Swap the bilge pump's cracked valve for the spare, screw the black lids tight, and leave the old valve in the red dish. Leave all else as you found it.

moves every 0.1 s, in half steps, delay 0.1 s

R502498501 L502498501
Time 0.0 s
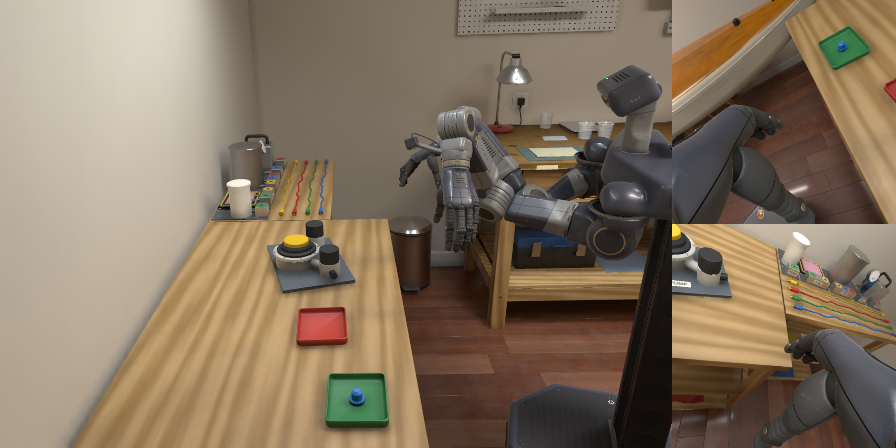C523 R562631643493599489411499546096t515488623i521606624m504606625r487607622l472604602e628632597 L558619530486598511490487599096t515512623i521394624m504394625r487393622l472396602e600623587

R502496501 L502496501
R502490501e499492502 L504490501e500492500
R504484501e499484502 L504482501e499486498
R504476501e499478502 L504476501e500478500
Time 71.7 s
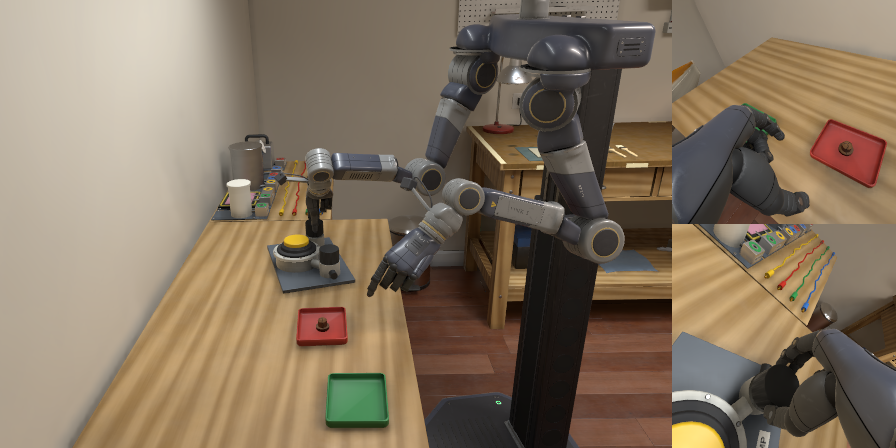C523 R482648615499600501492499600044t515517624i524576625m506576625r490543556l478542551e559613609 L522634500463588529561500579048t516496624i516411626m506457574r490460565l479461559e632617511

R502510499499496498500t500497500i500503500m500503500
R502506499498480499500t500496500i500503500m500503500
R502502501500460500500t500494500i499506500m500506500r500499502l500499501
R501500502500432500500t500496500m501506500r500498506l500499503
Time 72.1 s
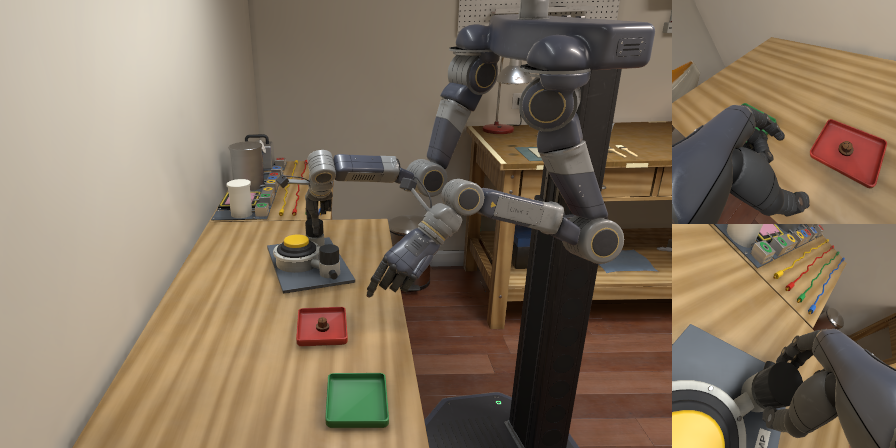C523 R482650615500600500477500597054t515512624i525581625m506581625r490543556l478542551e562615611 L522634500463588529561500579048t516496624i516411626m506457574r490460565l479461559e632617511

R503500503500406500500t500498500i499501500m501503500r500499505l500499503
R504498501499392502500m501500500r500499503l501498505
R502498501498388501500r500500502l500499503
R501498502500392500500t500501500m500499500r500500502l500500503
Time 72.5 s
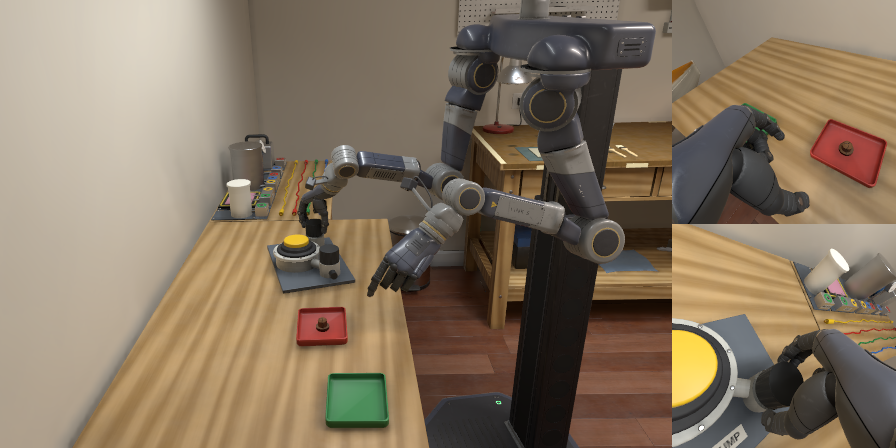C523 R482650615501600500415501553058t515510624i524582625m507583625r490541562l478539556e578621620 L522634500463588529561500579048t516496624i516411626m506457574r490460565l479461559e632617511

R499498502499396502500r500500502l500500502e531506531
R500500500499398502500r500500502e509502536
R502500501499398502500r500500502l501500501e487498540
R501498502498396499500l501500501e464492548
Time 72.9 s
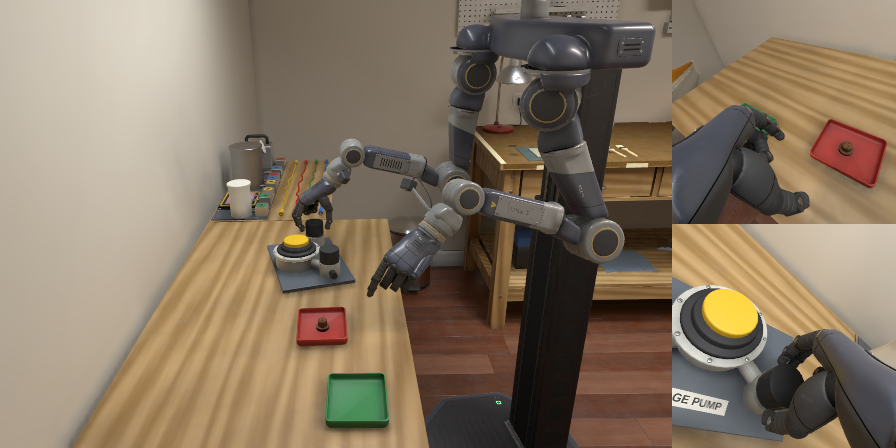C523 R482650615500600500402500478057t515511624i524582625m507583625r490541564l478539558e580622628 L522634500463588529561500579048t516496624i516411626m506457574r490460565l479461559e631617511

R501500504498390499500r500499501
R501500504500386500500r500499501
R502500501500382500500
R502498501498382499500
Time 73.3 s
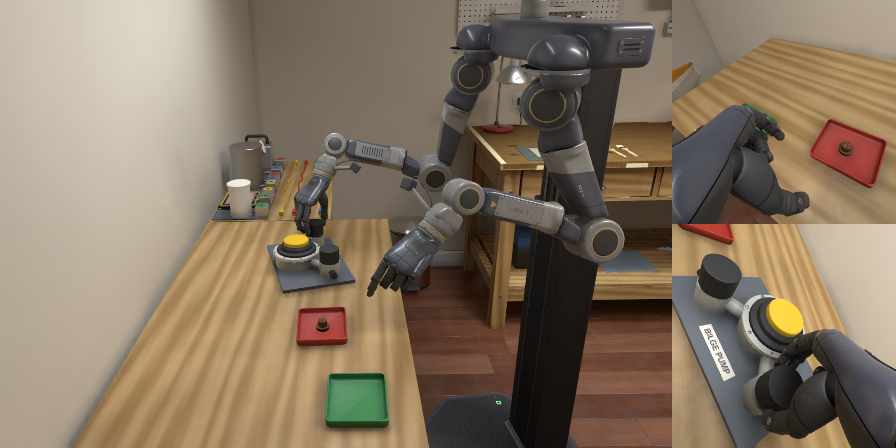C523 R482650615500600501452501412057t515511624i524582625m507583625r490540566l479539559e565617637 L522634500463588528561500579048t516496624i516411626m506457574r490460565l479461559e632617511

R502498501498382499500
R504498501500382500500
R504498501500382500500
R502496501500386500500
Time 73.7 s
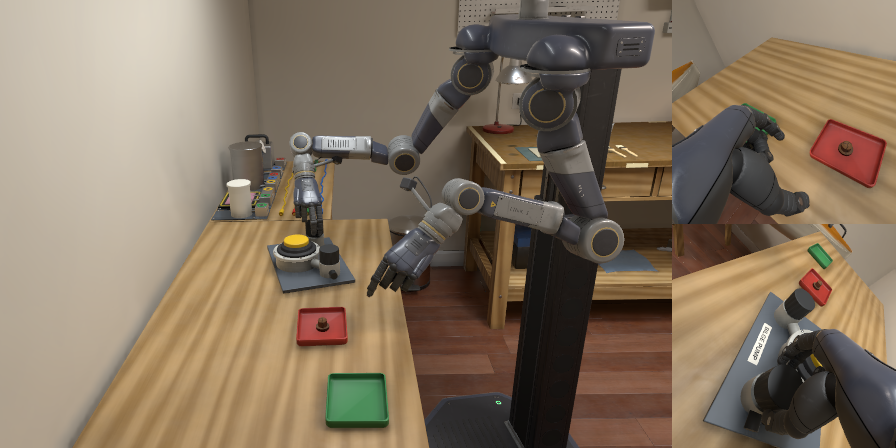C523 R482650615500600500538500408057t515511624i524582625m507583625r490540566l479539559e543602642 L522634500463588528561500579048t516496624i516411626m506457574r490460565l479461559e632617511

R502496501500404500500
R502498501500428500500
R504498501500460500500
hold
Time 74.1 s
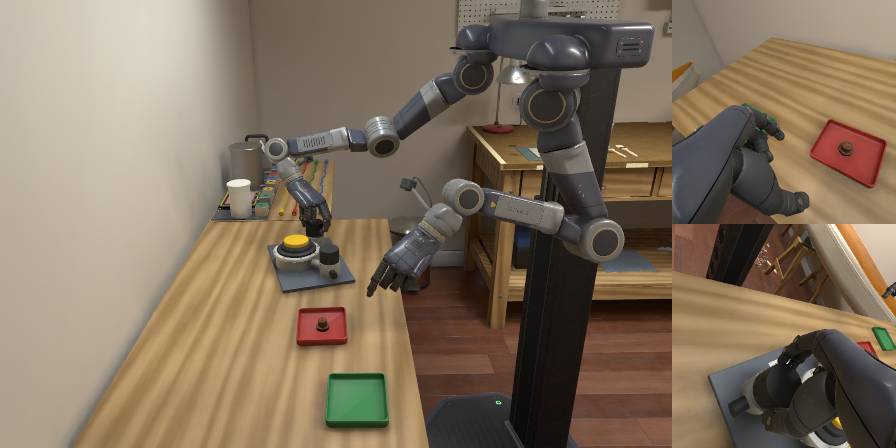C523 R482650615500600500580500440057t515511624i524582625m507583625r490540566l479539559e533592639 L522634500463588528561500579048t516496624i516411626m506457574r490460565l479461559e632617511

hold
R502500501
R502500501500500500500
hold
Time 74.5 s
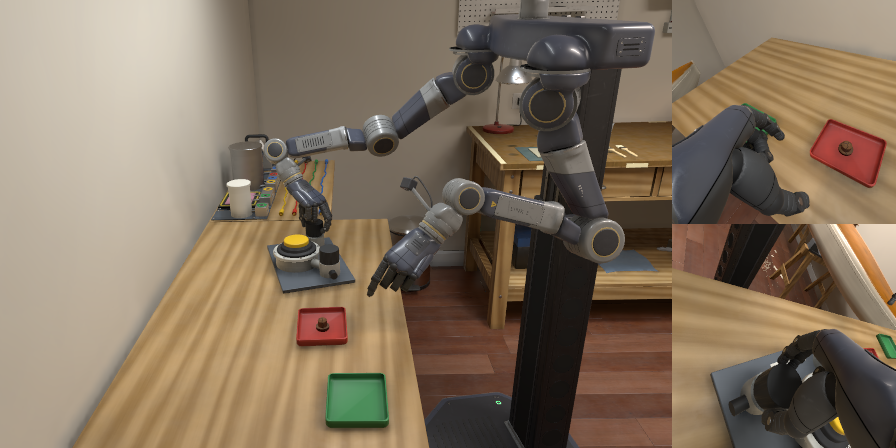C523 R482650615500600500581500442057t515511624i524582625m507583625r490540566l479539559e531591638 L522634500463588528561500579048t516496624i516411626m506457574r490460565l479461559e632617511

Rt500504500i500496500m500496500
Rt500505500i500495500m500495500
R502498499500502500500t500505500i500495500m500495500
Rt500504500i500495500m500495500
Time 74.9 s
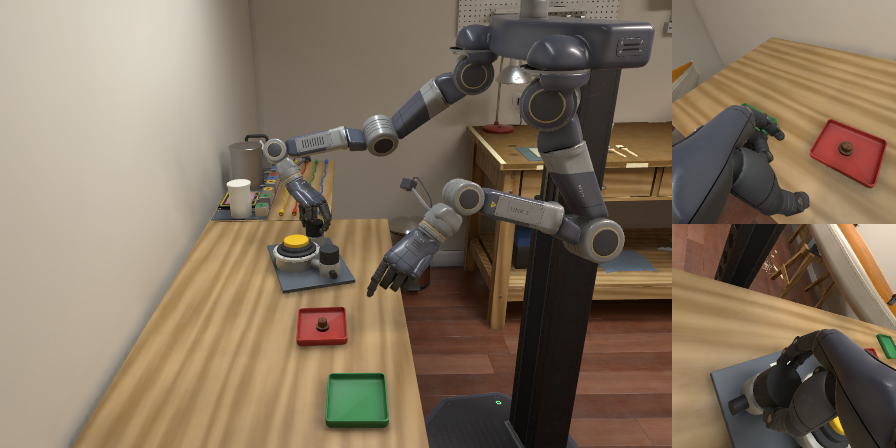C523 R482650615500600500581500441049t515514624i524578625m507578625r490540566l479539559e531591638 L522634500463588528561500579048t516496624i516411626m506457574r490460565l479461559e632617511

R502500501500504500500t500499500i500495500m500495500
R504500501500506500500i500501500m500495500
R504498501499508502500t500504500i500498500m500499500
R502498501499526502500t501515498i499494499m500496499r500500498l500500499
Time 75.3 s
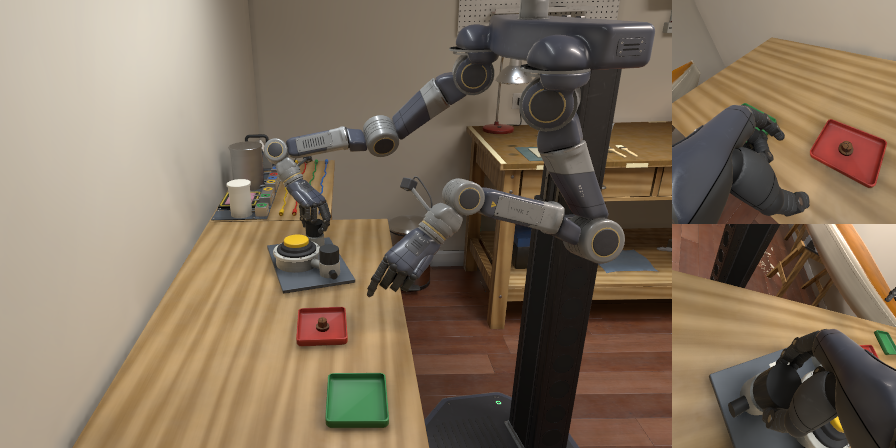C523 R482649615500600500579500438047t515514624i524576625m507575625r490540566l479539559e532592638 L522634500463588528561500579048t516496624i516411626m506457574r490460565l479461559e632617511

R502500501500550500500t502523496i499489498m499492497r500500497l500500497e529528524
R502500501500576500500t503524495i499489498m499490497
R504500501500598500500t503524495i499487498m500489497r500500497l501500497
R504500499500612500500t503524495m500489497r500500497
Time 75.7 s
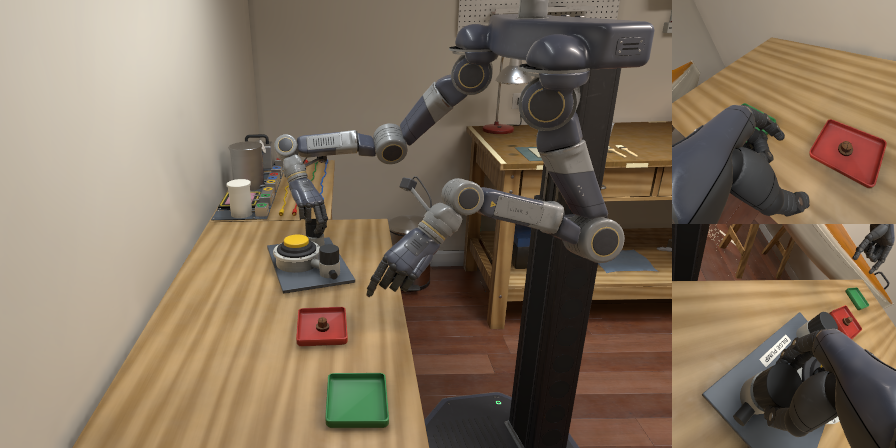C523 R482650615500600500545500411043t514517624i524575625m506574625r490540563l479539556e539598643 L522634500463588528561500579048t516496624i516411626m506457574r490460565l479461559e632617511

R504500499500616500500r500500497l501501498
R504500499500618500500r500500497l500500498
R504500499500618500500
R504500499501616498500t506524495r500501498l500500498
